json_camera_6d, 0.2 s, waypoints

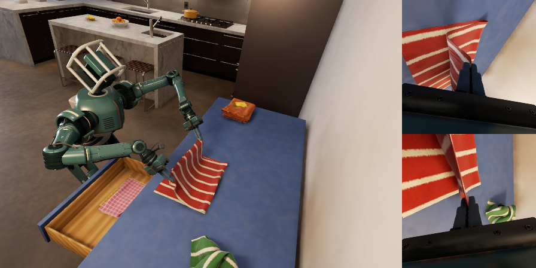R -135 205 1080, 64 71 28, 70 -40 -60, 2. L -6 26 1352, 41 90 -13, 70 -40 -59, 2. Base. Camera 1761, 10 -81 -57
{"right": {"position": [-0.135, 0.205, 1.080], "rotation": [0.314, -0.577, 0.754, 0.698, -0.398, -0.595], "gripper": 0.002}, "left": {"position": [-0.006, 0.026, 1.352], "rotation": [0.587, -0.150, 0.796, 0.700, -0.400, -0.592], "gripper": 0.002}, "base": [0.000, 0.000, 0.000]}

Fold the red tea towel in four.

{"right": {"position": [-0.124, 0.191, 1.063], "rotation": [0.310, -0.572, 0.760, 0.678, -0.427, -0.598], "gripper": 0.000}, "left": {"position": [0.009, 0.011, 1.338], "rotation": [0.591, -0.163, 0.790, 0.679, -0.429, -0.596], "gripper": 0.000}, "base": [0.000, 0.000, 0.000]}
